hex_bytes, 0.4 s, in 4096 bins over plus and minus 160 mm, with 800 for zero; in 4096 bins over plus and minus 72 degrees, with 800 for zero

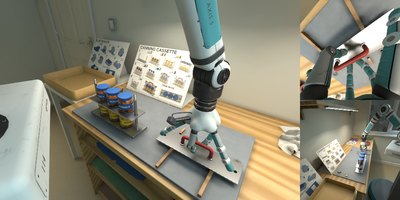R 153 377 372, 0 100 0, 63 0 78, 32, tips 0 -24 147, 113 -37 129, 14 20 146, -14 19 147, -110 -36 131. Base. Camera 1252, 0 48 88, 100 1 0

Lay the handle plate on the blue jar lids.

7FB80080C800800800E128008598018008008007C77B68028397B6802800800800800800800
